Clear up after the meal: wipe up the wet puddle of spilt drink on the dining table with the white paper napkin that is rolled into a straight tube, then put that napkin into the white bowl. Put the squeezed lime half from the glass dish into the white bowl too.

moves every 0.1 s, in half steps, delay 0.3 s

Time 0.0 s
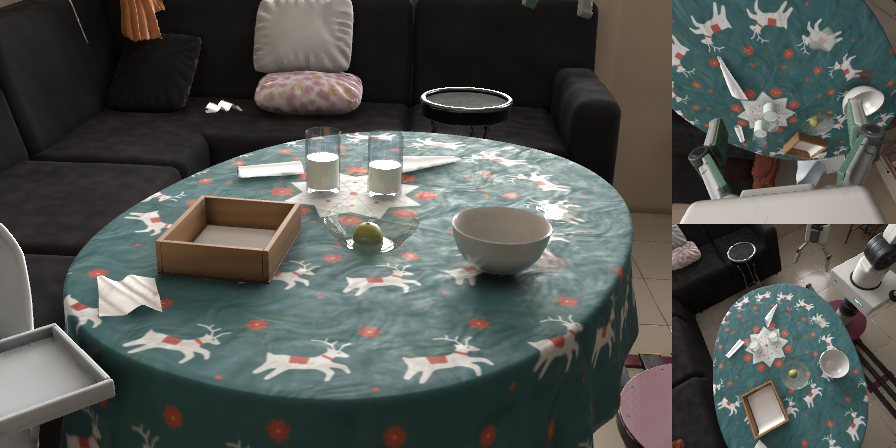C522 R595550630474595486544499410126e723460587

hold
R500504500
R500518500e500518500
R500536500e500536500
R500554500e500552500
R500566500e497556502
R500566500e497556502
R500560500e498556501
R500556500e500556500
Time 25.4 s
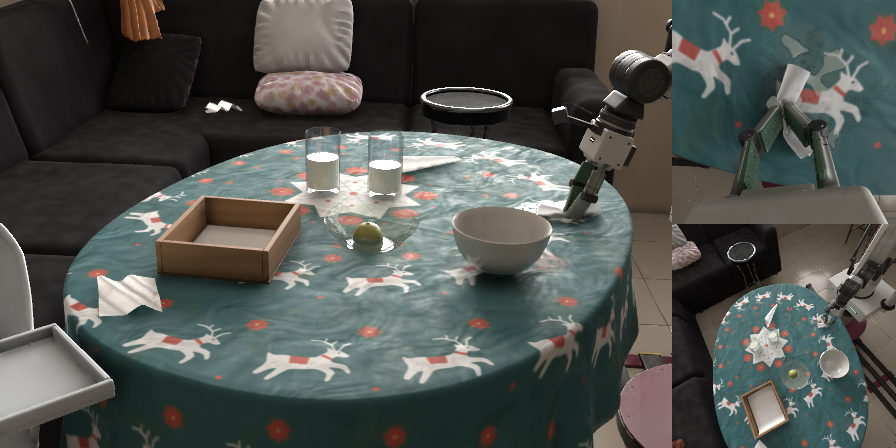C522 R600629587467594499494499600003e690477600

hold
hold
hold
hold
R493502511
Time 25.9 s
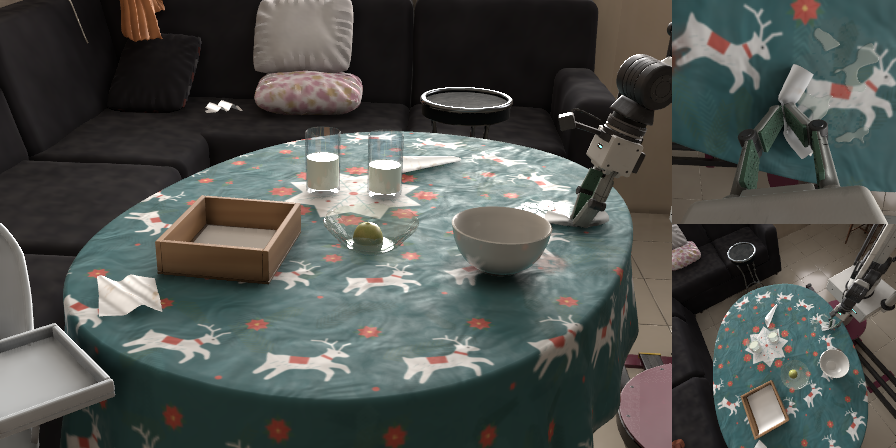C522 R601629578467594498494500600003e689477599

R485502525
R479502538
R481502546
R490502550
R502502550
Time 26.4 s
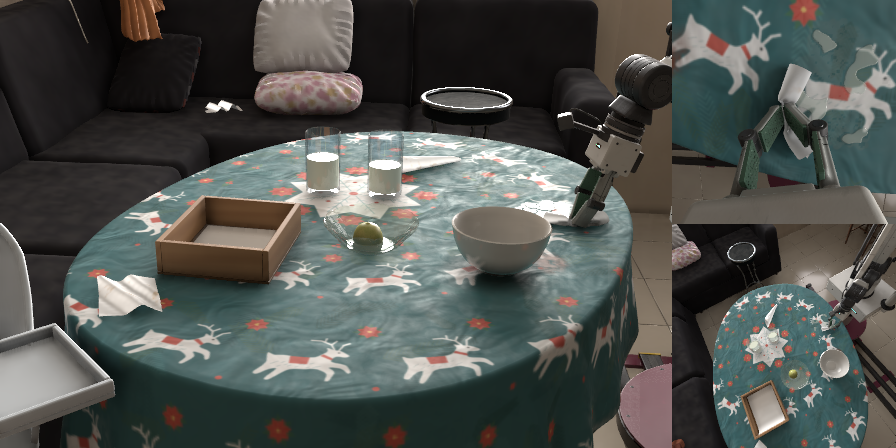C522 R599629580467594498494500600003e687477599

R519500547
R531500540
R540500536502500499500
R543502533
R543502533
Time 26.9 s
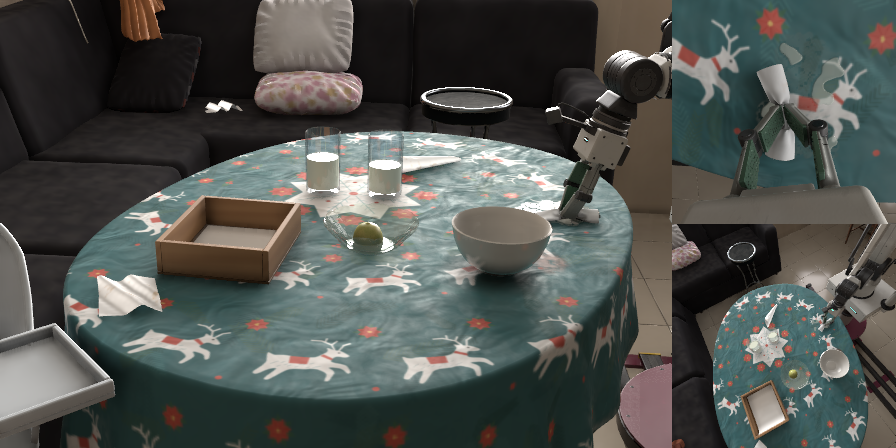C522 R599629590467594498494500600003e690477600

R542500535
R532500539
R519500544
R496502544
R477500539
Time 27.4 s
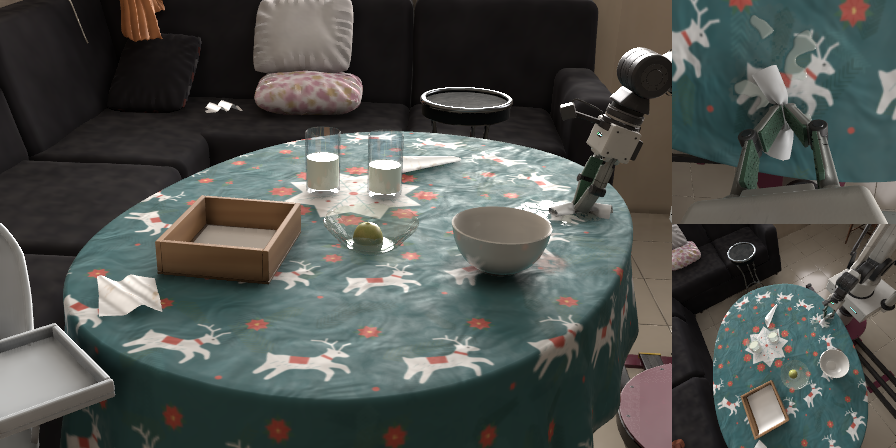C522 R607629597467594498494500600003e696477601

R462500525
R453500512
R450502495
R450502483
R452500475
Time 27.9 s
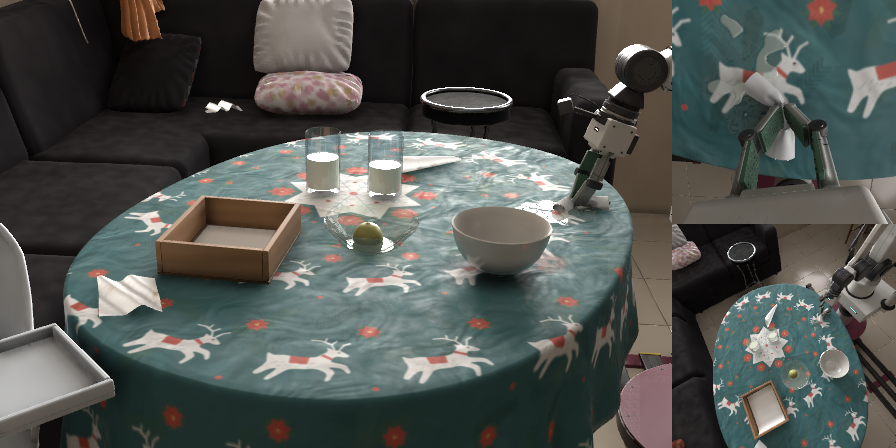C522 R606629605467595498494500600003e696477601

R453500472
R450500479
R448502487
R446500500
R446500507
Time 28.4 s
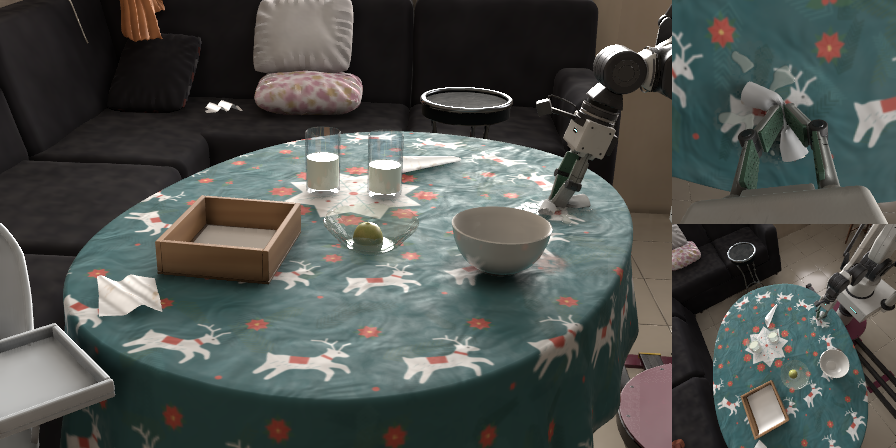C522 R595629601468595499494499600003e685477601

R448500506
R448502498
R451502488
R455500476
R469500463
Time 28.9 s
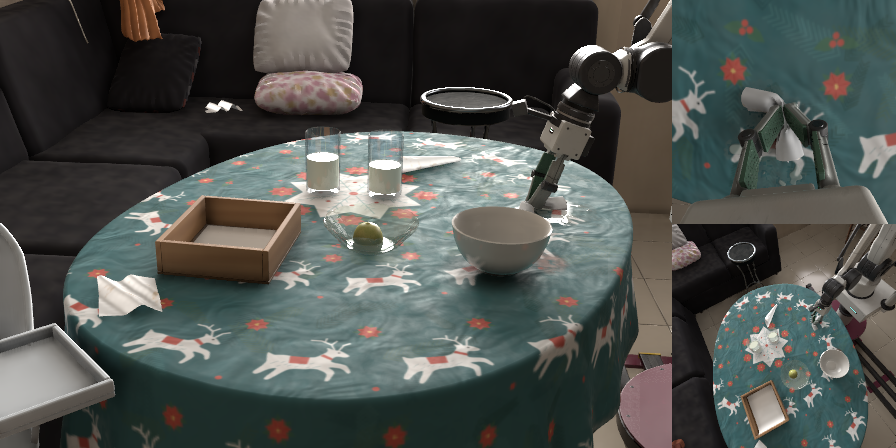C522 R584629601468595498494500600003e676478601

R487500454
R506502452
R522502454
R534502459
R541500466
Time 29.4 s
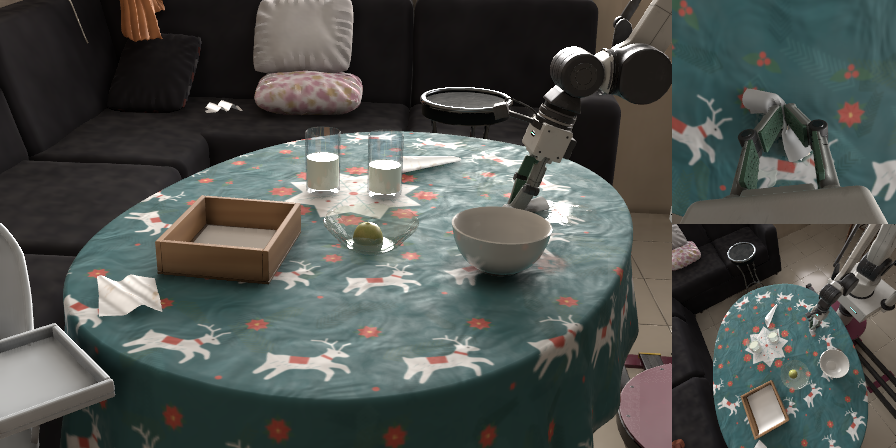C522 R578629595467595499494499600003e672479599

R547500474
R553500483
R555502491
R555502498
R554502505
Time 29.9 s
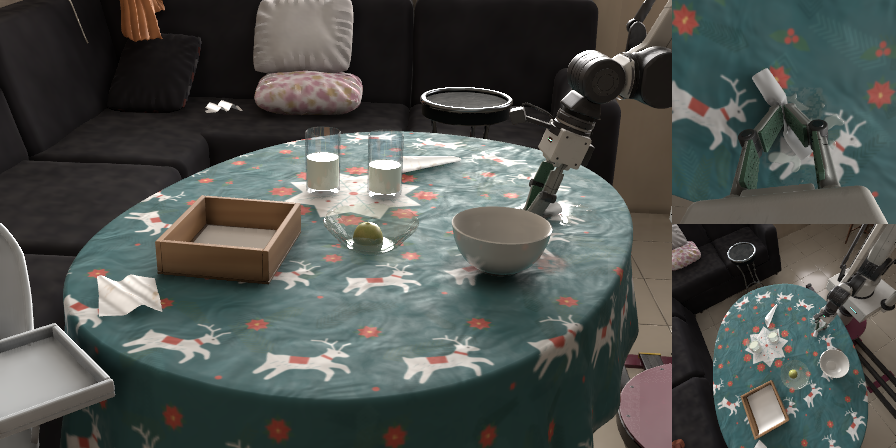C522 R584629588467594499494499600003e676478598

R553500510
R553500515
R552500518
R551502519
R549500524
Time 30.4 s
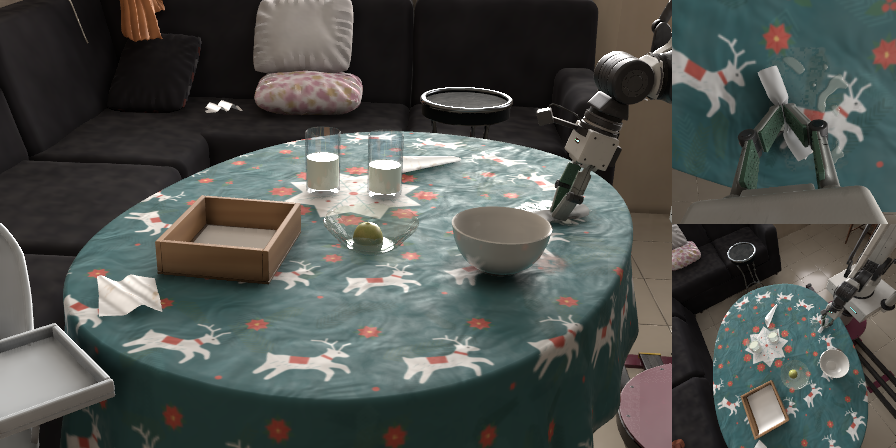C522 R596629588467594498494500600003e687477600

R543500530
R537500539
R522502545
R509500550
R492500549
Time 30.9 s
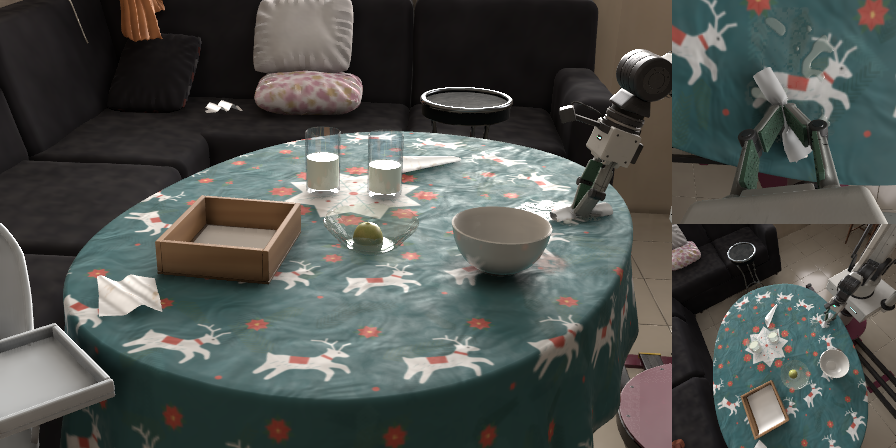C522 R605629592467594498494500600003e695477601

R478500546
R462502534
R456502524
R466500513
hold
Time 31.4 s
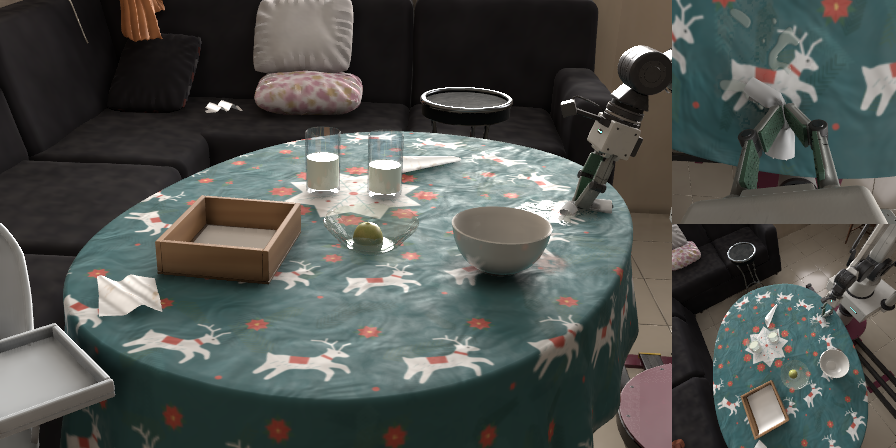C522 R606629602467595498494500600003e695477601

hold
hold
hold
R484502496
R465502493498500501500
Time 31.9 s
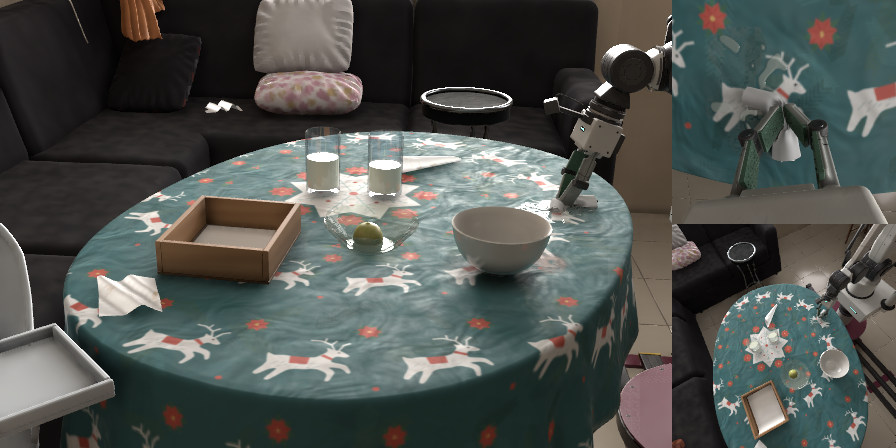C522 R601629604467595498494500600003e691477601

R451502485
R448500480
R450500474
R451500473
R451500473
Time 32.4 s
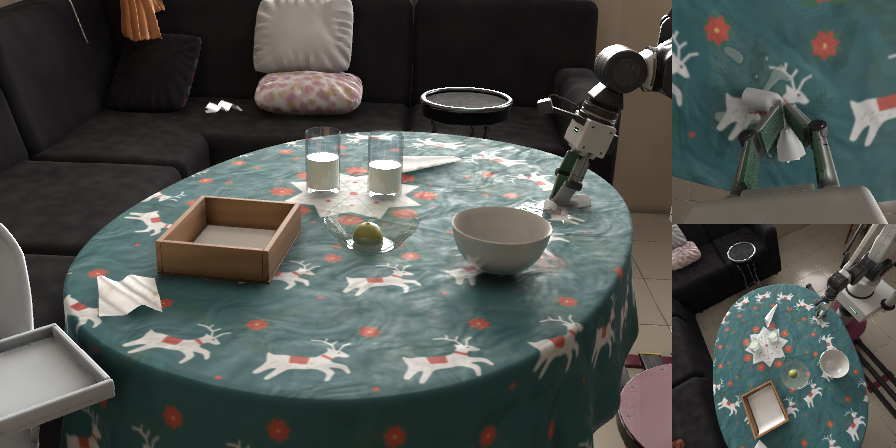C522 R596629603467594498494500600003e685477601

R451500473
R451500473
R453500472
R459500466
R465500460
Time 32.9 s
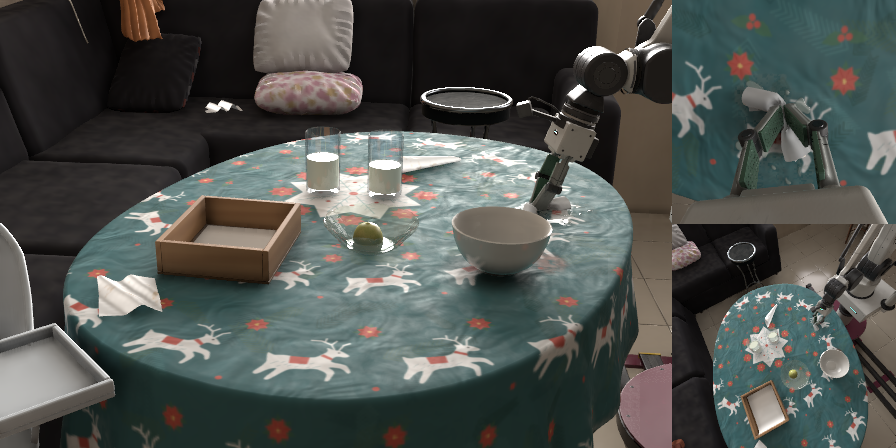C522 R586629597467594498494500600003e677478600

R480500454
R495500452
R516500456
R531502465
R543500479
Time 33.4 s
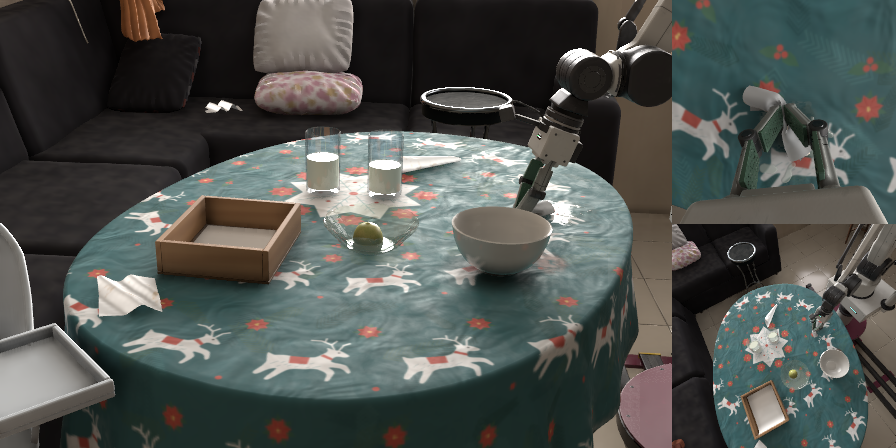C522 R579629590467594498494500600003e672479598

R550500491
R554500500
R555502509
R551502516
R550502521
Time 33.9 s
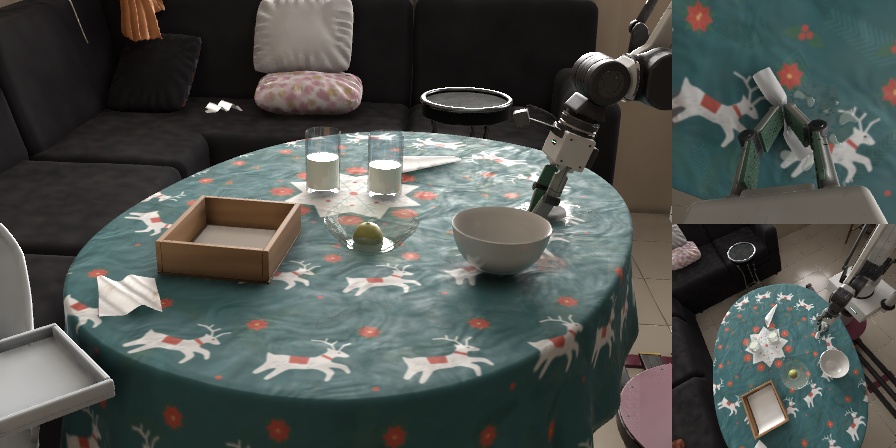C522 R586629584467594498494500600003e678478598

R549500524
R547500528
R546500531
R543502533
R544502534
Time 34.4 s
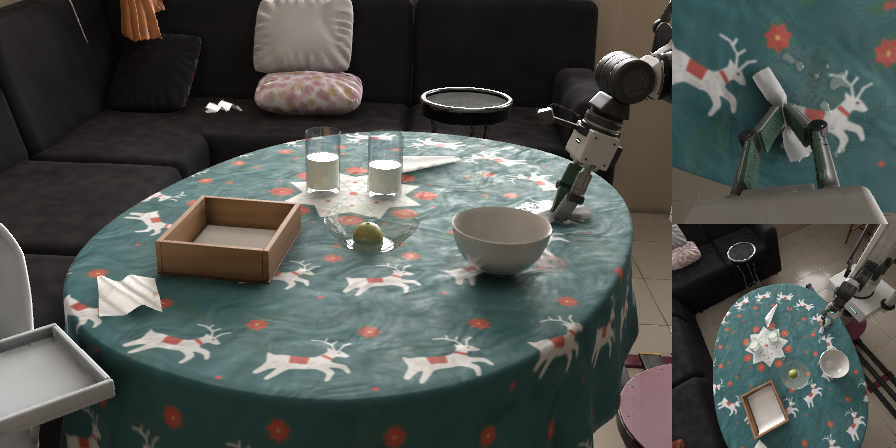C522 R596629588467594497494501600003e687477600

R540502536
R536500541
R529500545
R518500550
R504502549
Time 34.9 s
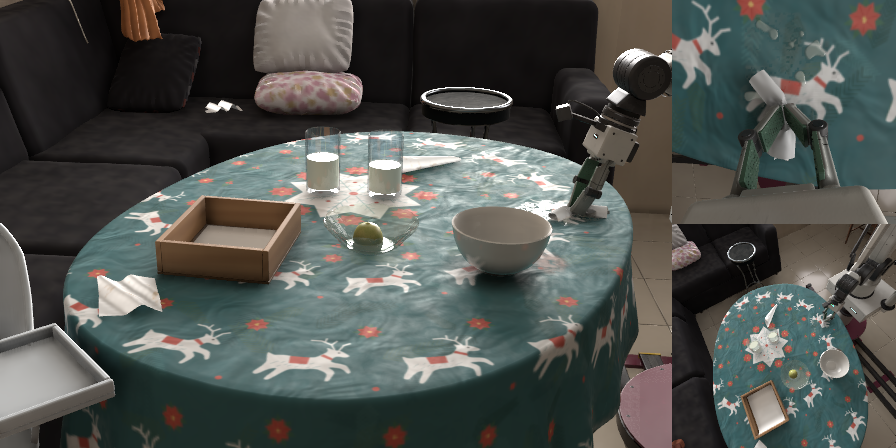C522 R605629595467594497494501600003e695477601

R484502544
R469502535
R454500520
R447500508
R445502498
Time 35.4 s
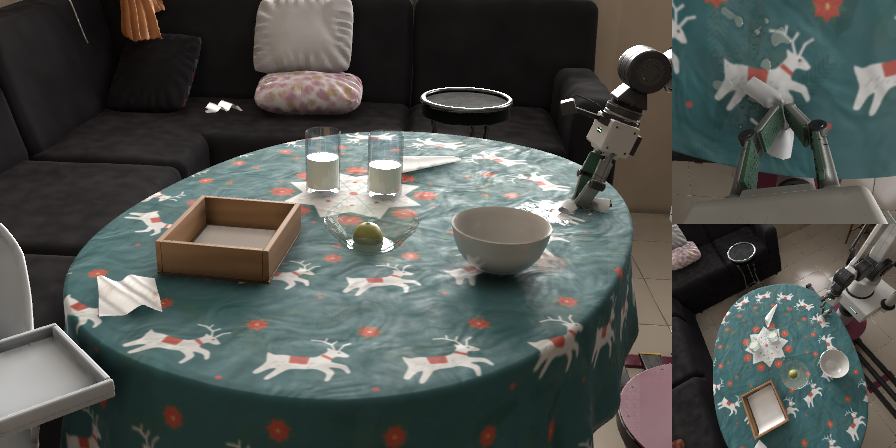C522 R608629604467594497494501600003e697477600

R445500493
R445500491
R446500488
R447500485
R449500481
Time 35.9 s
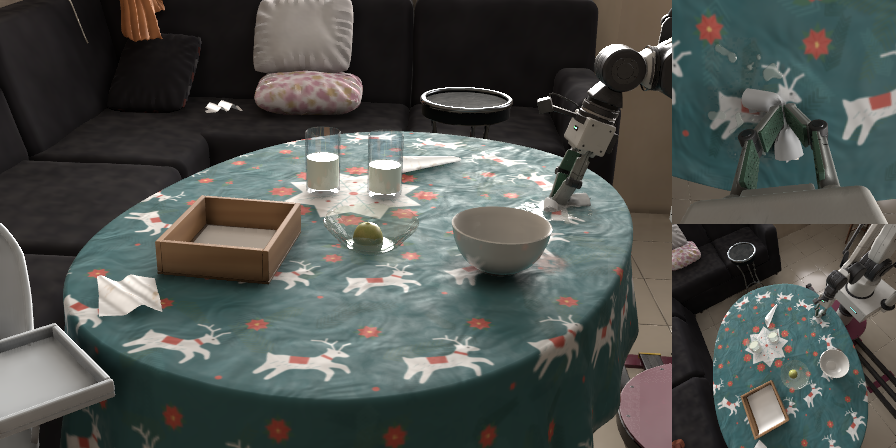C522 R596629606467594498494500600003e685477601

R449500477
R452500475
R454500469
R460500464
R468500458
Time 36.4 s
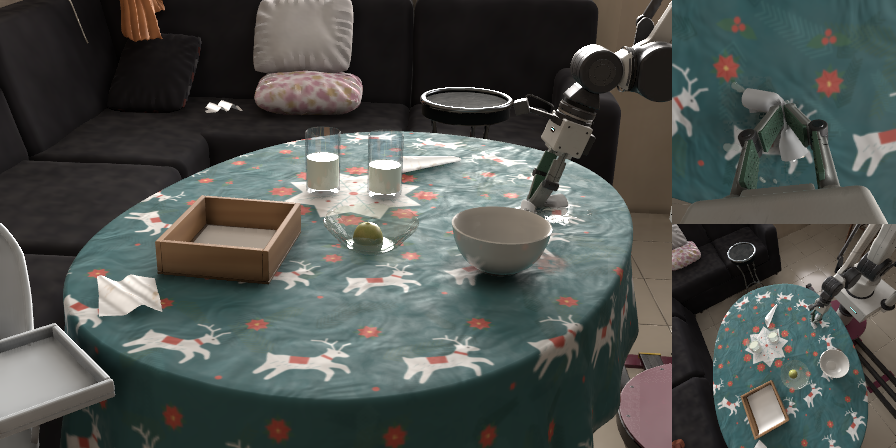C522 R586629602467594498494500600003e677478601

R480500454
R497500453
R515500454
R529500459
R542500468
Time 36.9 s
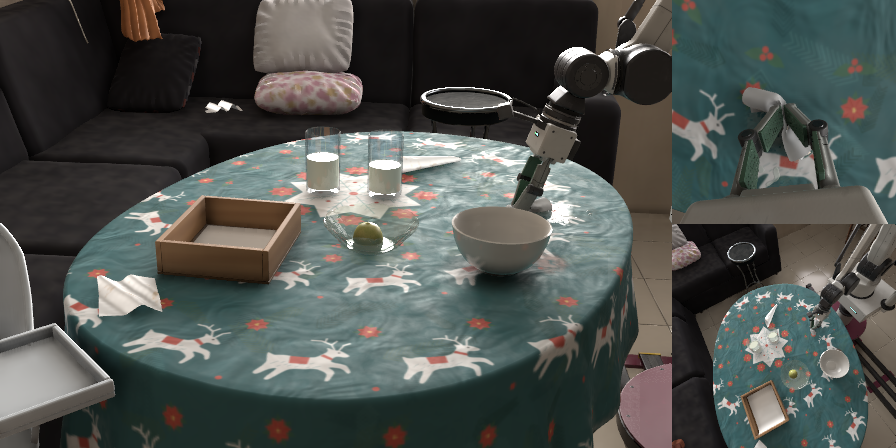C522 R579629594467594498494500600003e673479599

R548502479
R548502487
R536502495
hold
hold
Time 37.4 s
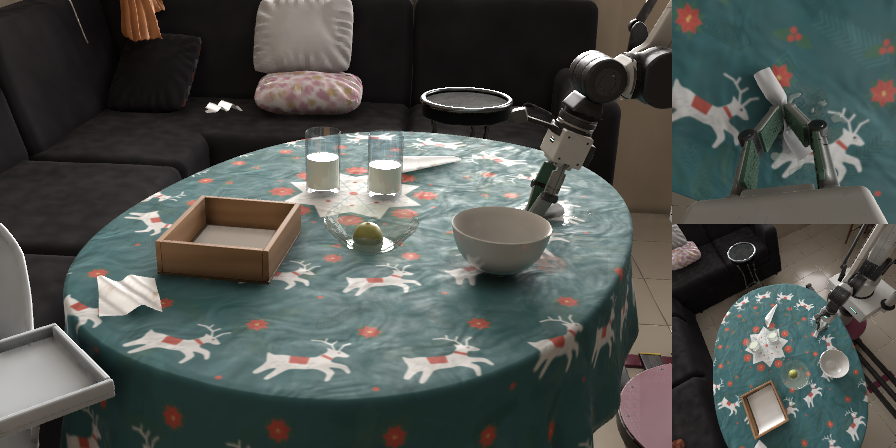C522 R585629587467594498494500600003e678478598

hold
R520500502
R535500505
R552500509
R554500512
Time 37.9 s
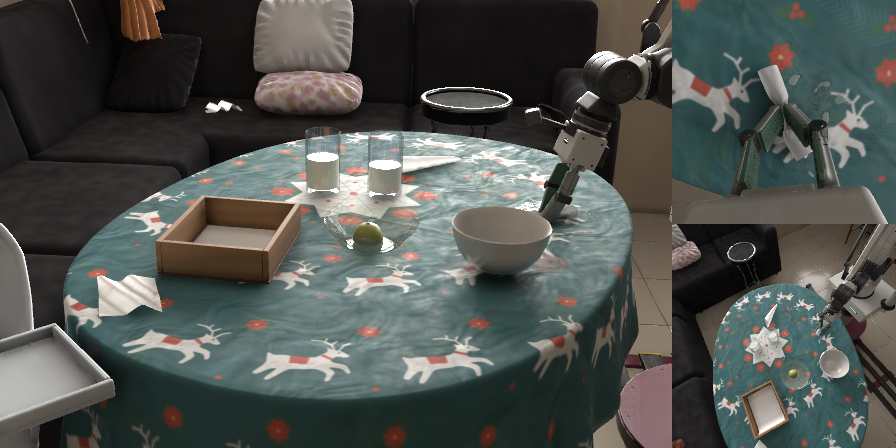C522 R589629586467594498494500600003e680478599

R552500518502500499500
R552500520
R549502524
R547500528
R543500533
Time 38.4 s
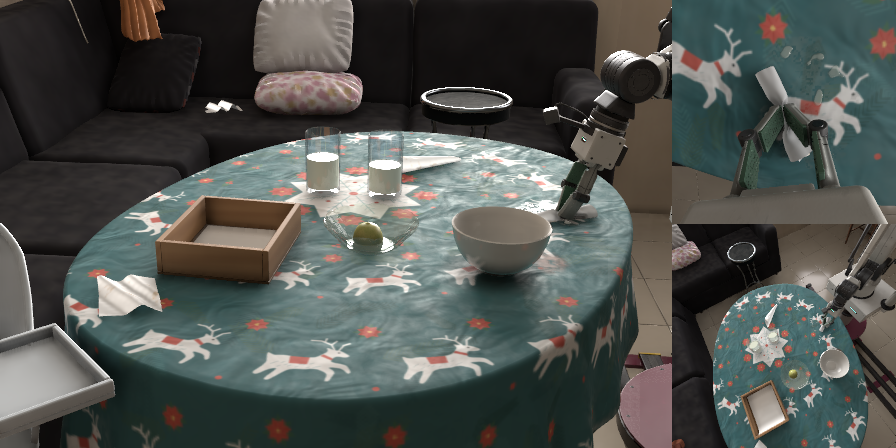C522 R599629589467594498494500600003e689477600

R537500539
R526500543
R513500546
R491500540
R471500534
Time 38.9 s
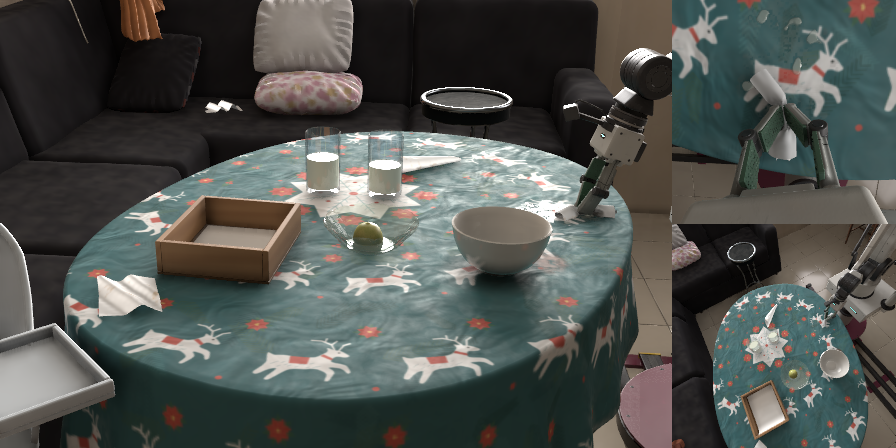C522 R608629595467594498494500600003e698477601

R455500522
R448500515
R448500506
R446500500
R447500492
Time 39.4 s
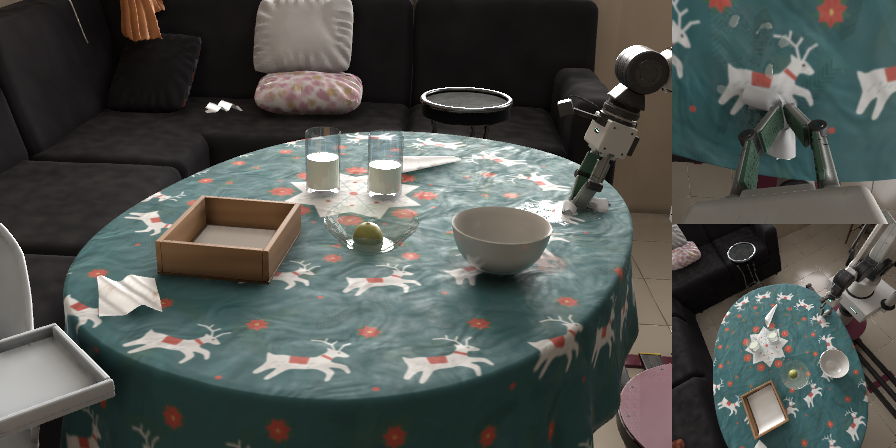C522 R604629602467594498494500600003e693477601

R446500488
R448502482
R448500480
R449500477
R449500477
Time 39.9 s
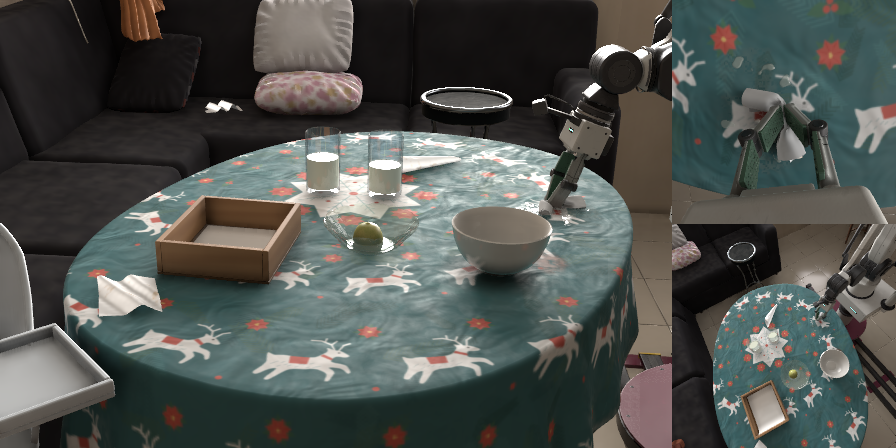C522 R593629602467595498494500600003e683478601

R452502475
R457500470
R466500462
R475500454
R492500451
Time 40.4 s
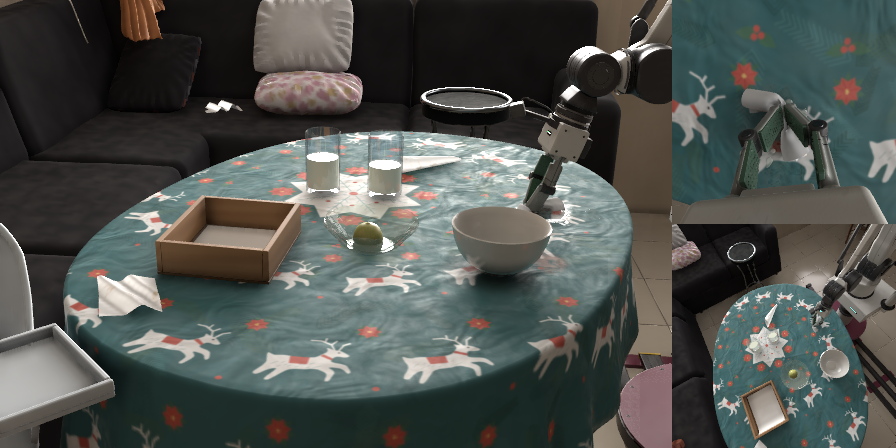C522 R583629597467595499494499600003e675479600

R509500453
R525500457
R538500466
R546500480
R551500493
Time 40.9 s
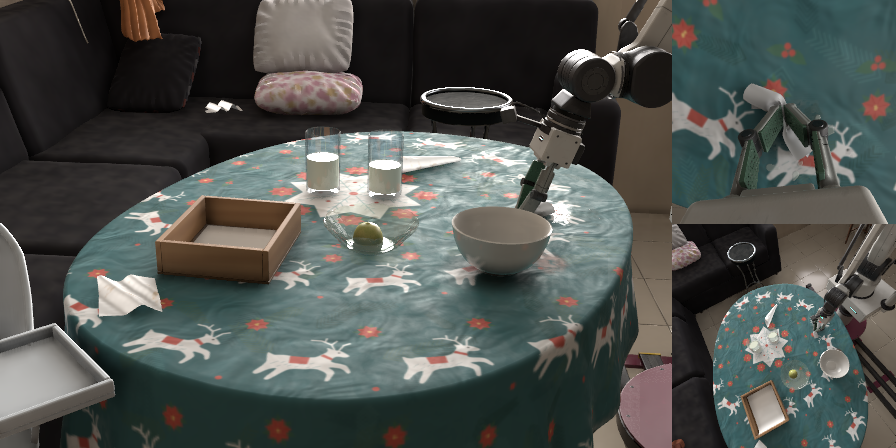C522 R580629589467594499494499600003e673479598

R551502504
R552500513
R551500519
R549500524
R547500528
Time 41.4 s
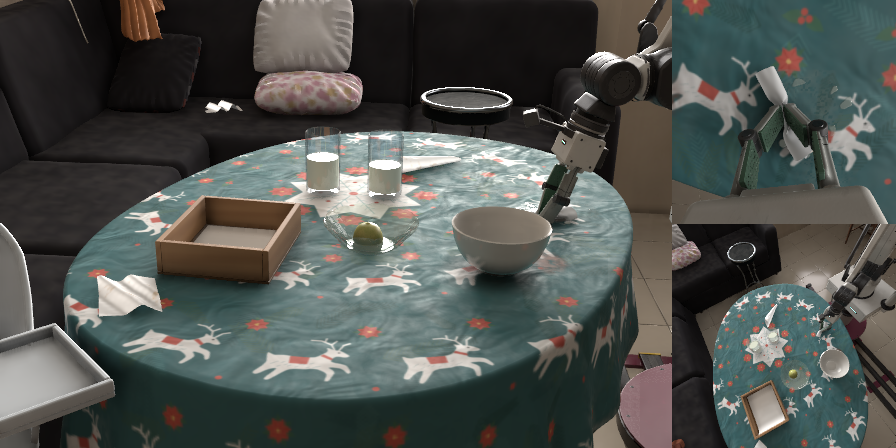C522 R590629585467594498494500600003e681478598

R543500533
R539500537
R530500543
R520500549
R510500552
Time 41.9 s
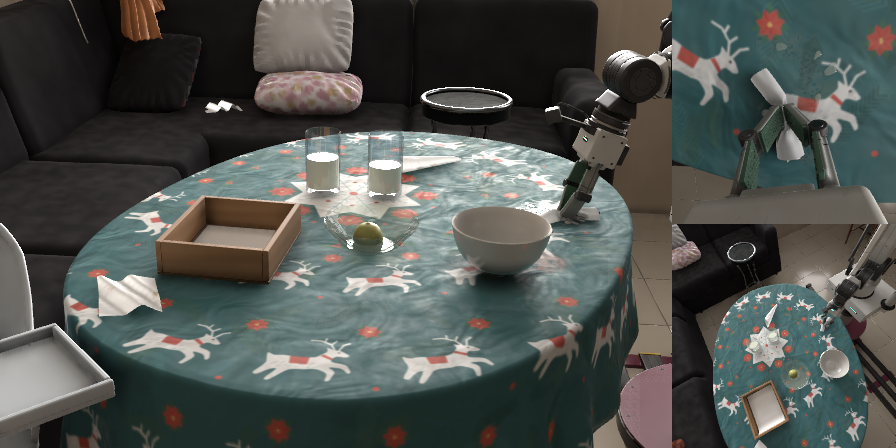C522 R600629590467594498494500600003e690477600

R502502555
R497502553
R492500553
R492500553
R491500552
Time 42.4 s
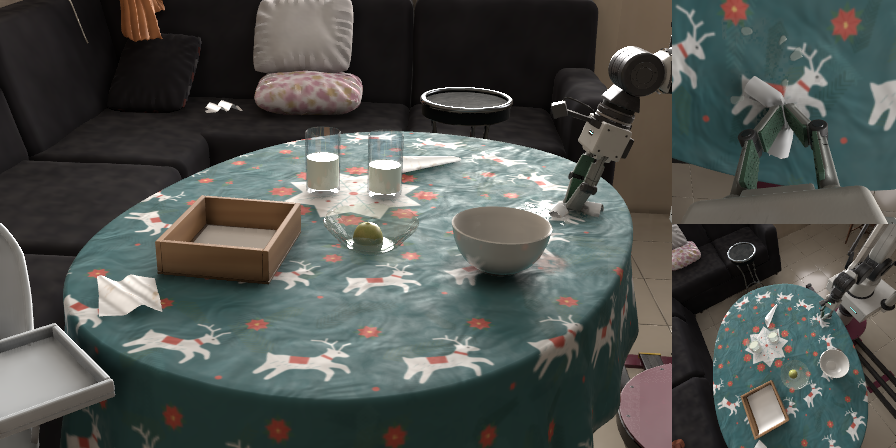C522 R603629600467594498494500600003e692477601

R493500546
R495500531
hold
R499500505
hold
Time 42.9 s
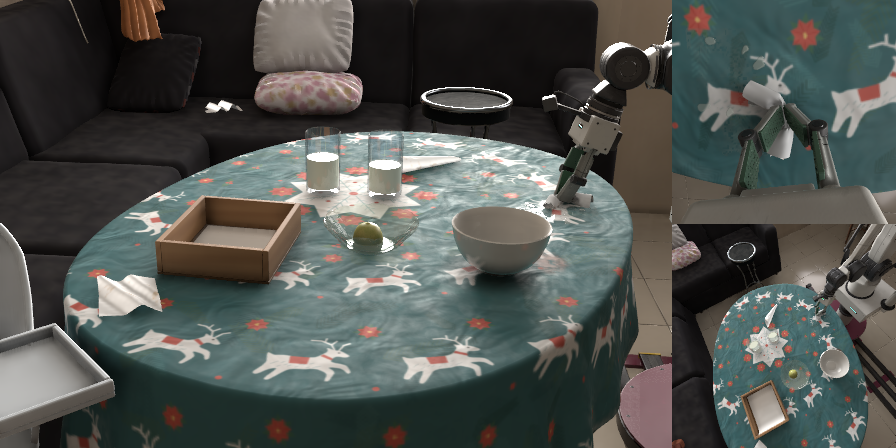C522 R601629611467594498494500600003e690477601

hold
R503502486
R508502474498502501500
R513502460
R517500455
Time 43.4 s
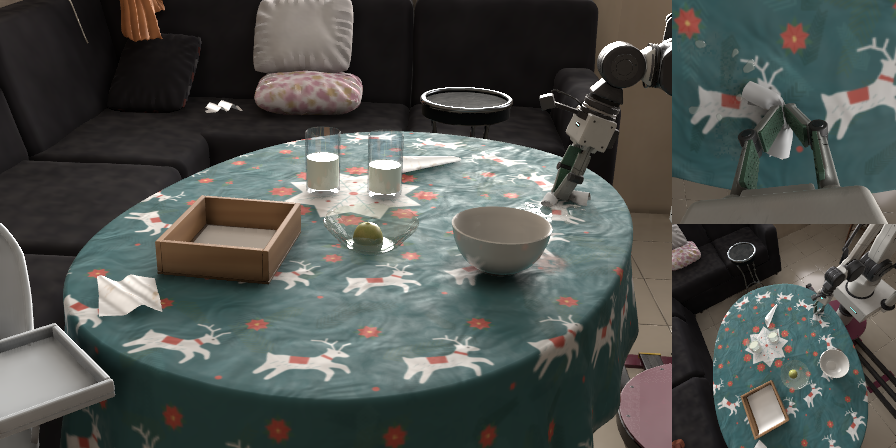C522 R601629612467594498494500600003e690477601

R522500452
R523500453
R521502453
R515502454
R496502458
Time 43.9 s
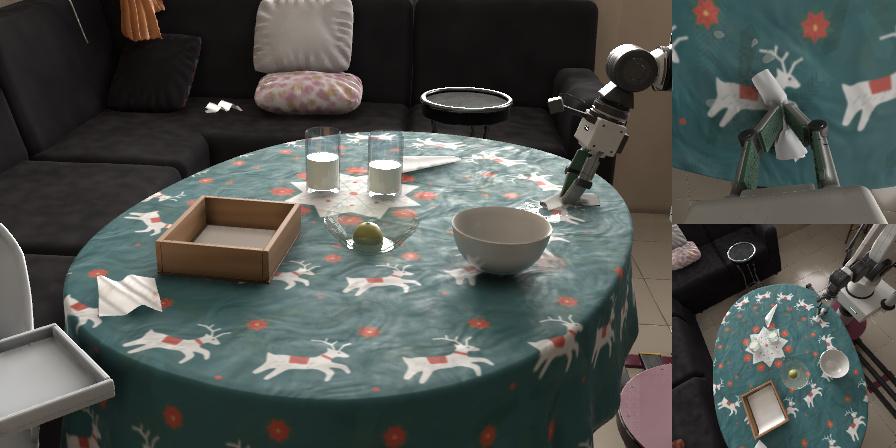C522 R604629605467594498495500600003e693477601

R478500464
R463500466
R458500469
R461502465
R466502462
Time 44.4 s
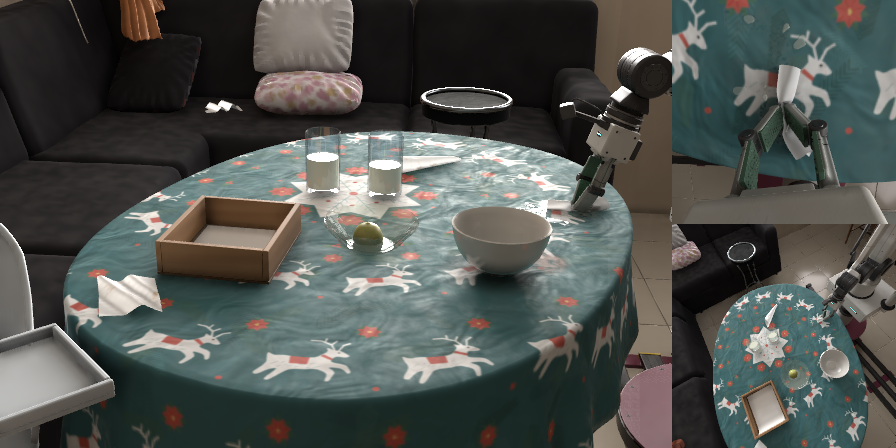C522 R604629595467594498495500600003e693477601

R473500455
R477500453
R475500454
R470500462
R461500477
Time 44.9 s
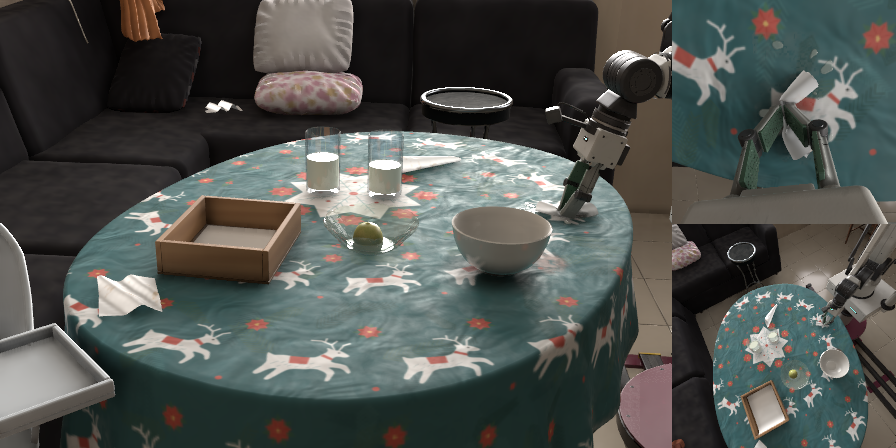C522 R598629588467594498495500600003e687477600

R454500493
R449502505
R449502512
R450500518
R451500520
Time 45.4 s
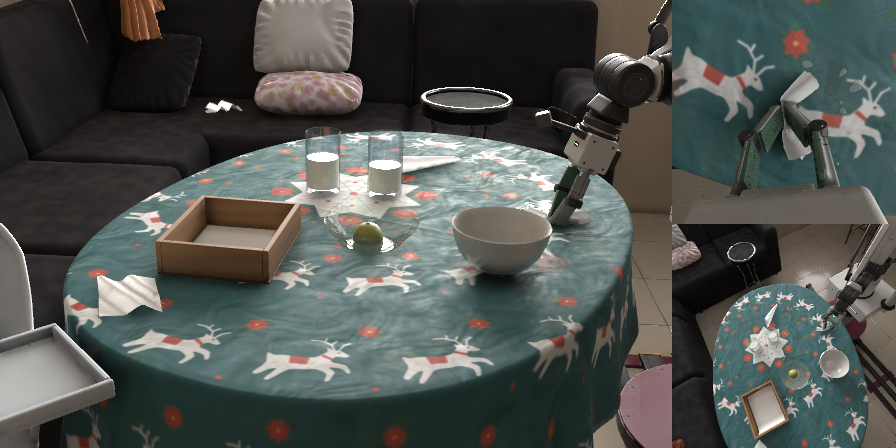C522 R591629582467594498495500600003e681478598

R454500525
R457500530
R466500537
R475500543
R491502547
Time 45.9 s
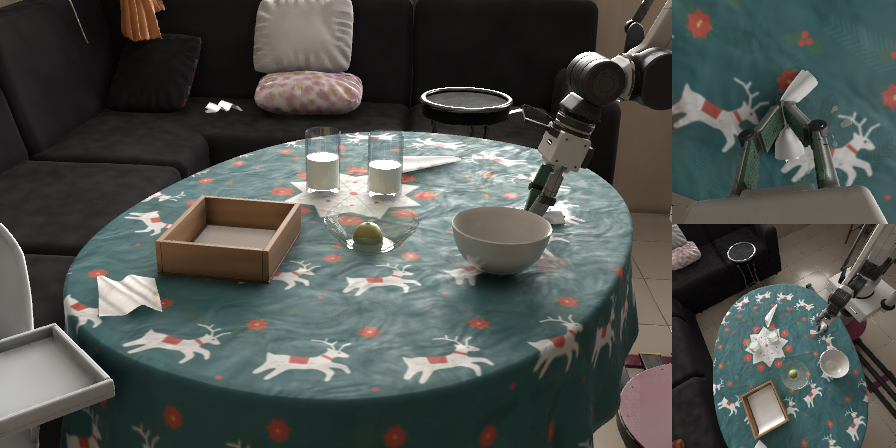C522 R580629586467594498495501600003e672479598

R504500549
R517500548
R523500547
R530502543
R536502537
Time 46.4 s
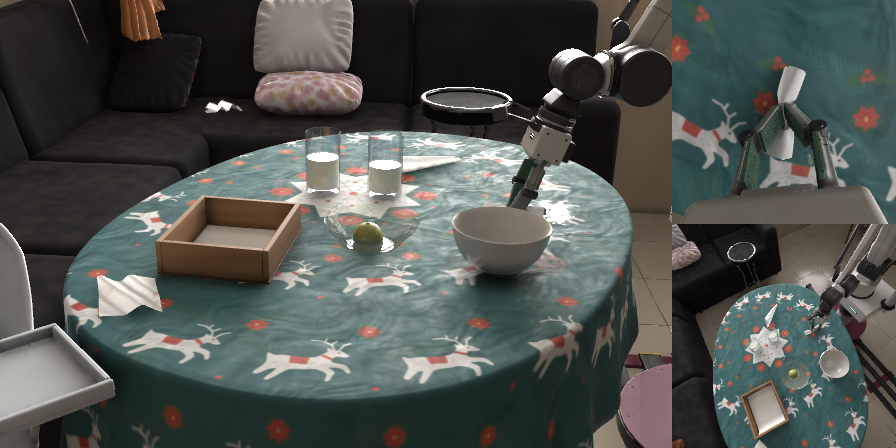C522 R576629594467594497495501600003e671479599

R542500524
R546500510
R547502493
R544502481
R547500477
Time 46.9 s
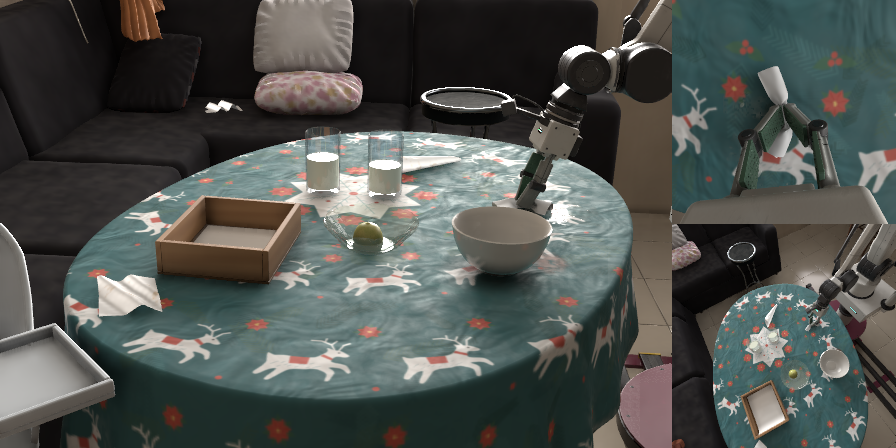C522 R583629602467594498495501600003e675479601

R547500481
R551500495
R549502508
R549502515
R548502518
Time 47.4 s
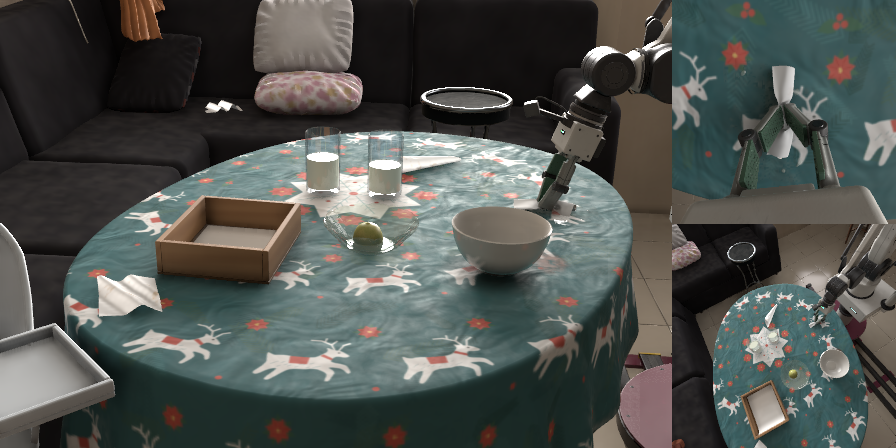C522 R592629599467594498495500600003e683478601

R550500514
R552502509
R549500496
R540502485
R523500472
